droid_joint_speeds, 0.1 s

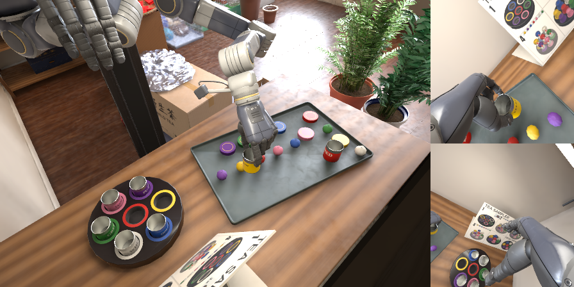R joints -41 102 29 68 -59 -116 -14, 532 -69 470, 0 0 -100, 100 0 0, 96, tips 15 -12 123, 21 106 124, 4 106 125, -13 107 122, -28 104 102. L joints 40 67 -74 90 44 -73 36, 593 160 123, 3 -1 -100, -99 14 -3, 26, tips 15 -18 124, 15 -73 125, 7 -44 63, -10 -42 57, -21 -41 52. Torso joints 566. Base. Camera 934 -98 624, -62 29 -73, 49 87 -8

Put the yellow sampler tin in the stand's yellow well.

[0.00, 0.00, 0.00, 0.00, 0.00, 0.00, 0.00, 0.00, 0.000, 0.000, 0.000, 0.000, 0.000, 0.000, 0.000, 0.000, 0.000, 0.000, 0.000, 0.000, 0.000, 0.000, 0.000, -0.45, -0.03, 0.00, 0.09, -0.12, -0.11, 0.18, 0.89, 0.000, 0.000, 0.000, 0.000, 0.000, 0.000, 0.000, 0.000, 0.000, 0.000, 0.000, 0.000, -0.003, -0.006, -0.010, 0.000, 0.000, 0.000, 0.00]
